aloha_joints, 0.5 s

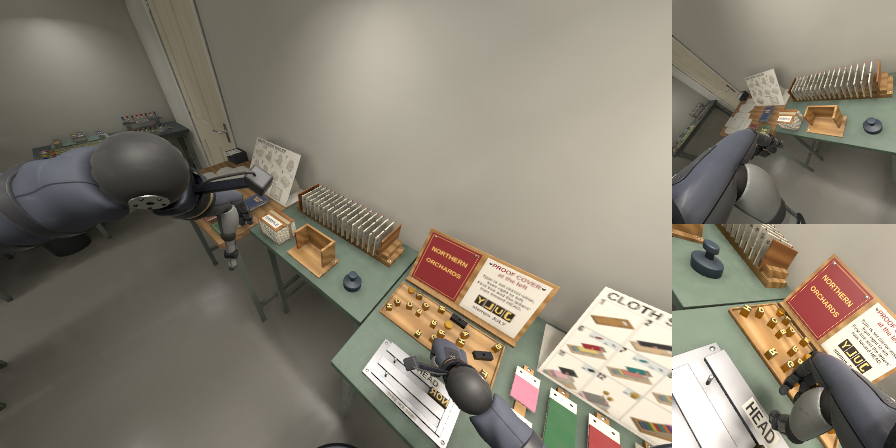R joints -30 30 -10 126 -11 -66 57, 332 -297 919, 1 -1 -100, 90 -43 1, 11, tips 15 28 124, 15 66 125, 7 42 72, -10 41 64, -22 39 58. L joints 98 48 -74 129 72 -97 77, 457 144 1320, 0 0 -100, -100 0 0, 96, tips 15 12 123, 21 -106 124, 4 -106 125, -13 -107 122, -28 -104 102. Torso joints 896. Base. Camera 134 -8 1617, 76 -7 -64, -10 -100 0
[1.719, 0.830, -1.293, 2.245, 1.250, -1.696, 1.349, 1.00, 0.015, 0.012, 0.123, 0.021, -0.106, 0.124, 0.004, -0.106, 0.125, -0.013, -0.107, 0.122, -0.028, -0.104, 0.102, -0.516, 0.521, -0.174, 2.194, -0.186, -1.156, 0.989, 0.11, 0.015, 0.028, 0.124, 0.015, 0.066, 0.125, 0.007, 0.042, 0.072, -0.010, 0.041, 0.064, -0.022, 0.039, 0.058, 0.896, 0.000, 0.000, 0.000]

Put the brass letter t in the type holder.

[1.719, 0.831, -1.292, 2.246, 1.251, -1.696, 1.349, 1.00, 0.015, 0.012, 0.123, 0.021, -0.106, 0.124, 0.004, -0.106, 0.125, -0.013, -0.107, 0.122, -0.028, -0.104, 0.102, -0.040, 1.020, -0.489, 1.834, 0.698, -0.649, 0.270, 0.11, 0.015, 0.029, 0.124, 0.015, 0.066, 0.125, 0.006, 0.043, 0.074, -0.010, 0.041, 0.066, -0.021, 0.039, 0.060, 0.896, 0.000, 0.000, 0.000]
